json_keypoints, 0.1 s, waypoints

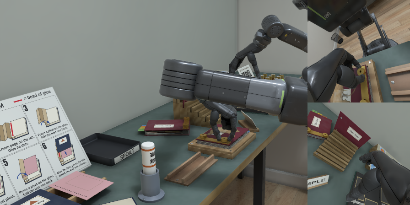R 457 -323 187, 0 0 -100, 100 0 0, 96, tips 15 -12 123, 21 106 124, 4 106 125, -13 107 122, -28 104 102. L 379 52 59, 0 0 -100, 96 27 0, 7, tips 15 -31 124, 16 -64 125, 7 -44 69, -9 -40 61, -21 -39 56. Base. Camera -94 1082 495, 57 -78 -26, -82 -57 -6
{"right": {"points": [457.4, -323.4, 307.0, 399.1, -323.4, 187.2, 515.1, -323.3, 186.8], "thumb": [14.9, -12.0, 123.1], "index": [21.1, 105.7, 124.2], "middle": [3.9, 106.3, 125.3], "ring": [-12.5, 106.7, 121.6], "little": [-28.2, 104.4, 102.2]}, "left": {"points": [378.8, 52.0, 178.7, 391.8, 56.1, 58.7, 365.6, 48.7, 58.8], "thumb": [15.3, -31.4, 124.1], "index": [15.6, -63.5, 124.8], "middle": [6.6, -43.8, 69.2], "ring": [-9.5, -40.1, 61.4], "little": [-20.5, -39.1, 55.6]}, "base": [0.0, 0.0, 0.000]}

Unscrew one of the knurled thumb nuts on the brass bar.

{"right": {"points": [457.0, -323.5, 307.3, 398.8, -323.6, 187.4, 514.8, -323.6, 187.2]}, "left": {"points": [378.1, 51.8, 179.1, 382.6, 61.6, 59.2, 374.0, 43.5, 59.1], "thumb": [17.2, -46.9, 119.1], "index": [18.0, -49.4, 119.9], "middle": [6.7, -43.8, 64.3], "ring": [-9.5, -40.0, 58.4], "little": [-20.9, -40.2, 52.1]}, "base": [-0.3, -0.3, 0.000]}
